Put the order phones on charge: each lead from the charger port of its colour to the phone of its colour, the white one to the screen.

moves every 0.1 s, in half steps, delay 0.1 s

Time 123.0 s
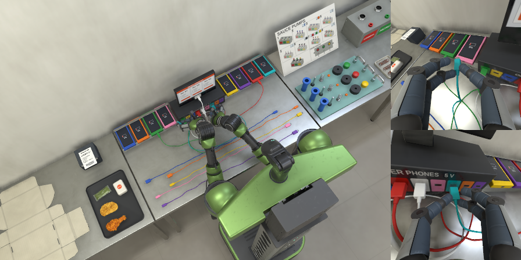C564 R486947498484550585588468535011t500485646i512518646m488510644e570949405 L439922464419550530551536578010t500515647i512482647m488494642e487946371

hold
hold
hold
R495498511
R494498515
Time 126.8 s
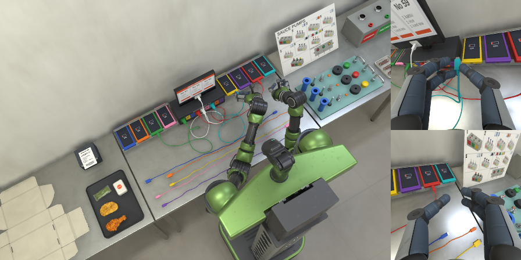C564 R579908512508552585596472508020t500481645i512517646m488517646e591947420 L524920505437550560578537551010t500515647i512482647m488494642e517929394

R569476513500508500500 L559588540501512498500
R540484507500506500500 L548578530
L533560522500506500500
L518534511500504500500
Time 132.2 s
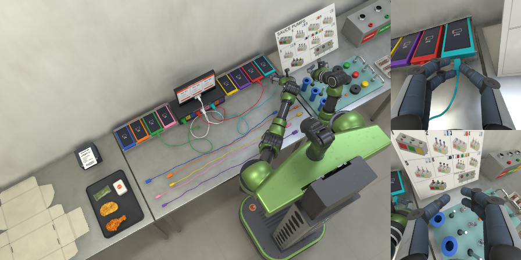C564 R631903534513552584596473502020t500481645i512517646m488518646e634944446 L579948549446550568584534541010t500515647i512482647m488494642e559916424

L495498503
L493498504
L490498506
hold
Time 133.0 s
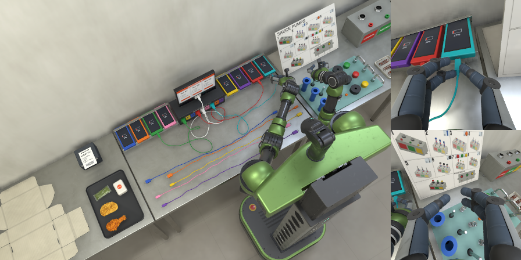C564 R632903534513552584596473502020t500481645i512517646m488518646e634944446 L578947549447550568585534541010t500515647i512482647m488495641e559916424

L490498507
L487500511
L484498514
L481500515
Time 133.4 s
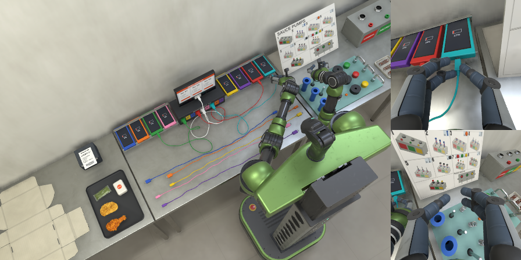C564 R632903533513552584596473502020t500481645i512517646m488518646e634944446 L578948549447551568585534541010t500516647i512482647m488495641e559915424

L484500514
hold
L490498507t500483494m500522486
Lm500520487
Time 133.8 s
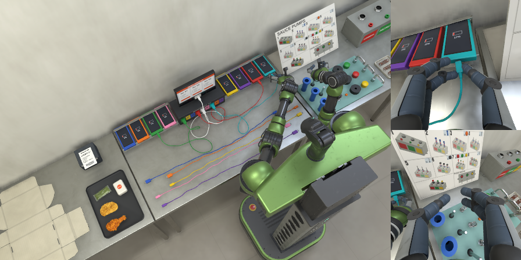C564 R632903534513552584596473502020t500481645i512517646m488518646e634944446 L577948551447550568585534541013t500520648i512482647m488498638e559914426

Lm500519488
hold
Lt500480493m500518488
hold
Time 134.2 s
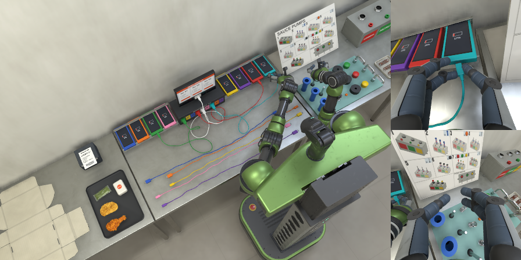C564 R632903534513552584596473502020t500481645i512517646m488518646e634944446 L577947552447550568585534541013t500520648i512482647m488498639e558914426

hold
hold
hold
L484500498
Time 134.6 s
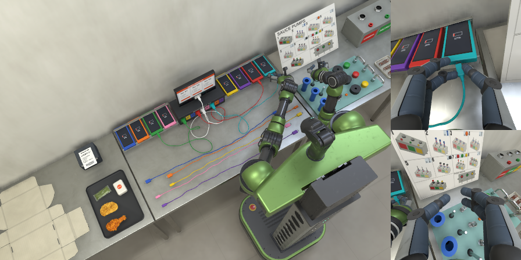C564 R632903534513552584596473502020t500481645i512517646m488518646e634944446 L576948552447550568585534541013t500519648i512482647m488498639e558914426

L476500497
L478500498
L484498500
hold
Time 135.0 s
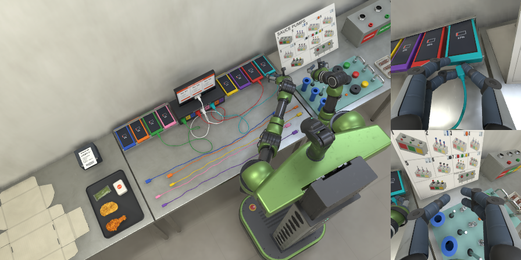C564 R631903534513552584596473502020t500481645i512517646m488518646e634944446 L574948551447550568585534541012t500519648i512482647m488498639e557915425

hold
hold
hold
hold
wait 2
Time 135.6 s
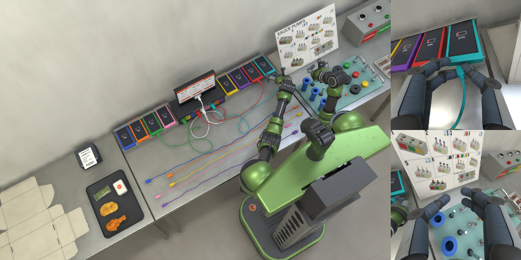C564 R632903534513552584596473502020t500481645i512517646m488518646e634944446 L573948551447550568585534541012t500519648i512482647m488497639e557915425

hold
hold
hold
L506496479
L515496461501502502500
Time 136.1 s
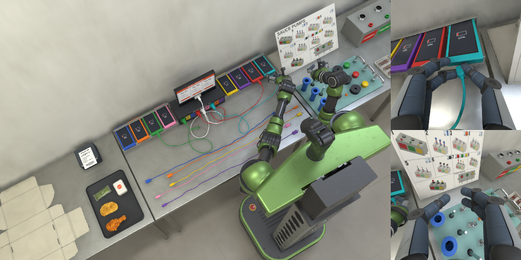C564 R632903534513552584596473502020t500481645i512517646m488518646e634944446 L573948551447550568585534541012t500519648i512482647m488497639e557915425

L521500454501512502500
L518504459501520502500
L511506468504528501500
L507508475504530501500
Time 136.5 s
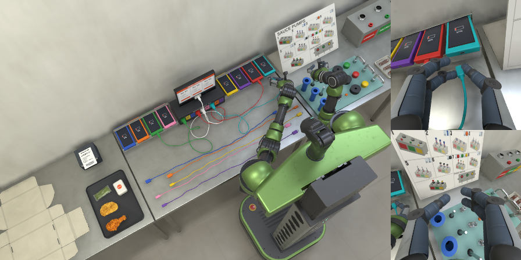C564 R631903534513552584596473502020t500481645i512517646m488518646e634944446 L577948544452549572587535535012t500519648i512482647m488497639e556923419

L504506478504532501500
L504506480504532501500
L504508480504532501500
L504508480504532501500
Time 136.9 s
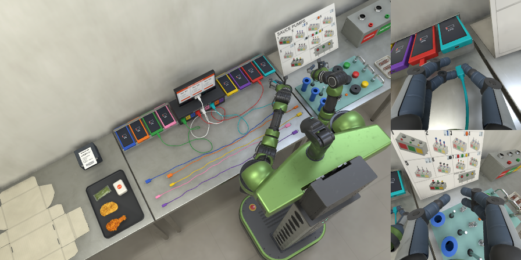C564 R631903534513552584596473502020t500481645i512517646m488518646e634944446 L578950541466547581592535518012t500519648i512482647m488497639e551930413

L504508480504532501500
L503506482504532501500
L504508480504532501500
L504508480504532501500
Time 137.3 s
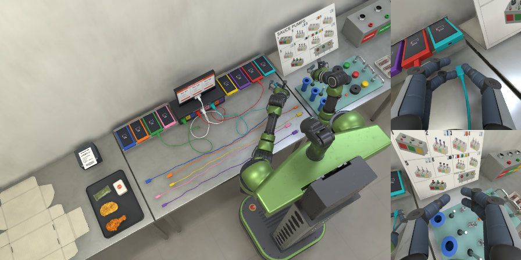C564 R631903534513552584596473502020t500481645i512517646m488518646e634944446 L579951538483545587593535500012t500519648i512482647m488497639e547935408

L502508480504532501500
L503508482504532501500
L502512484502528501500
L502516486502524501500
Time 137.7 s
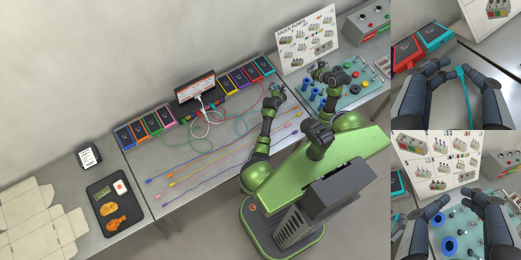C564 R631903534513552584596473502020t500481645i512517646m488518646e634944446 L580953535500543590592536483012t500519648i512482647m488497639e543937406

L501522490502516501500
L500526494
hold
L501508498
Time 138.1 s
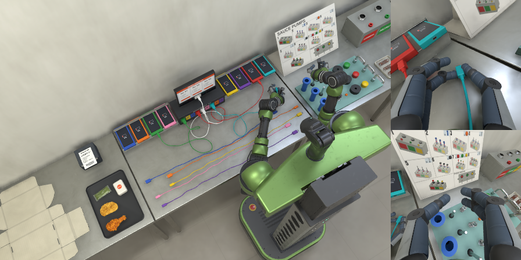C564 R631903534513552584596473502020t500481645i512517646m488518646e634944446 L581957534508542590589537475012t500519648i512482647m488497639e541938404

hold
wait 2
Lt500490497m500510494
Lt500501500m500501500
Lt500502500i500498500m500499500
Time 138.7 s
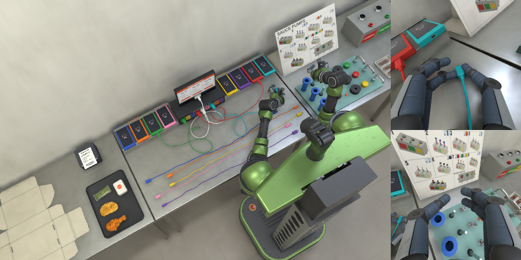C564 R631903534513552584596473502020t500481645i512517646m488518646e634944446 L581958534508542590589537475012t500519648i512482647m488497639e541938404

Lt500503500i500497500m500497500
Lt500504499i500495500m500496500
Li500499500
Lt500503500i500502500
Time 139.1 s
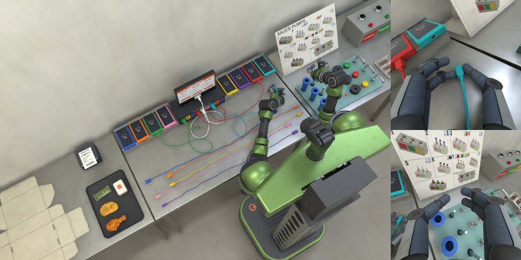C564 R631903534513552584596473502020t500481645i512517646m488518646e634944446 L581958534508542590590537475017t500521648i512479647m488495639e541938404

Lt500503500m500501500
Lt500503501
hold
L500490494t500503501
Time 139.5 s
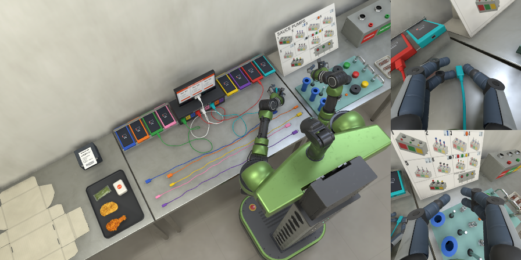C564 R631903534513552584596473502020t500481645i512517646m488518646e634944446 L581958534508542590590537475018t500522647i512481647m488494639e541938404

L503470490498496499500
L504462487496486499500
L506470485494474498500t500500499m500494504
L505486481493464496500t500497498m500491506
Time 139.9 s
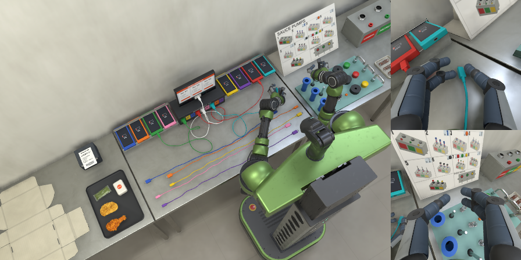C564 R631903534513552584596473502020t500481645i512517646m488518646e634944446 L581954533505543590590536477020t500525648i512481647m488494639e542939404

L506494479493460496500t500496498m500490506
L506494479493458494500m500492504
L506494479493458494500t500497499m500495502
L505494481495462496500m500497501
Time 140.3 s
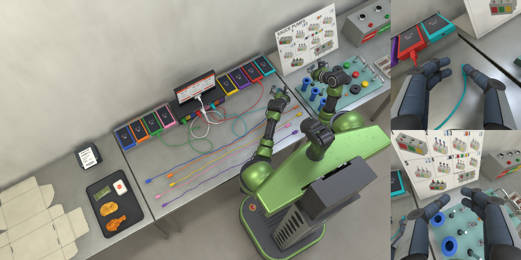C564 R632903534513552584596473502020t500481645i512517646m488518646e634944446 L582953530486548587594534497022t500522646i512481647m488485645e545939402

L504494485495470496500
L503496488497480497500
Lm500499500
L499500496500496500500
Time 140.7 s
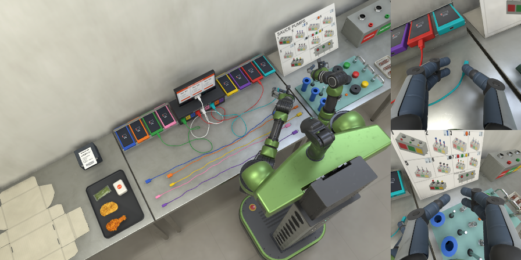C564 R632903534513552584596473502020t500481645i512517646m488518646e634944446 L582952527471551581594531514021t500520645i512481647m488482646e549938402

hold
hold
hold
L504500507500508500500
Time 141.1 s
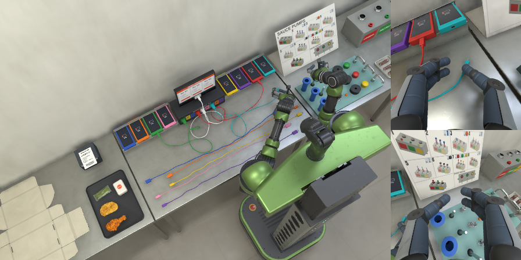C564 R631903534513552584596473502020t500481645i512517646m488518646e634944446 L582953527469551580594531516022t500520645i512481647m488482646e550938402

L510504517500516500500
L511506526500524500500
L513508529500526500500
L514514525500524500500
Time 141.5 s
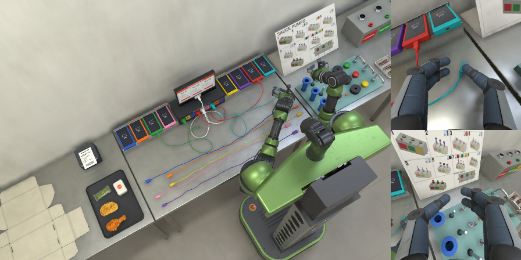C564 R632903534513552584596473502020t500481645i512517646m488518646e634944446 L584954529476551582595532508022t500520645i512481647m488482646e549937404

L512520518500518500500
L512518508
L515510500
L518500497501502498500
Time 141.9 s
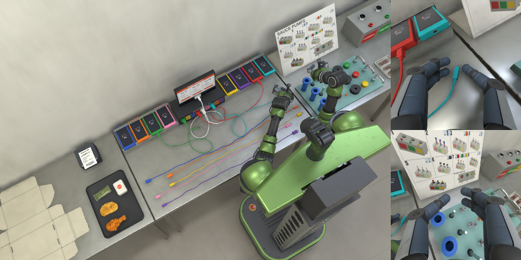C564 R631903534513552584596473502020t500481645i512517646m488518646e634944446 L586957533485551584595532497022t500520645i512481647m488482646e548936406

L517492492
L507484483500506500500
L493478473500510500500
L481478464500514500500
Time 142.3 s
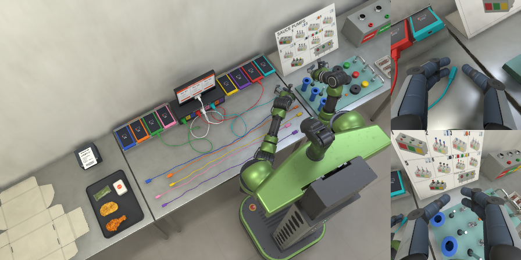C564 R632903534513552584596473502020t500481645i512517646m488518646e634944446 L589956533487551585595531496022t500520645i512481647m488481646e549936406

L475478462502516501500
L481484472502512501500
hold
hold
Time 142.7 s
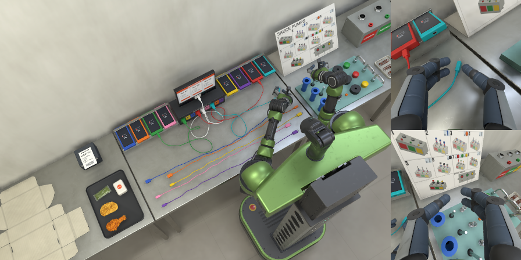C564 R631903534513552584596473502020t500481645i512517646m488518646e634944446 L586953527494551586594532488022t500520645i512481647m488481646e545939402

hold
hold
L514502508500504500500
L528506520500506500500
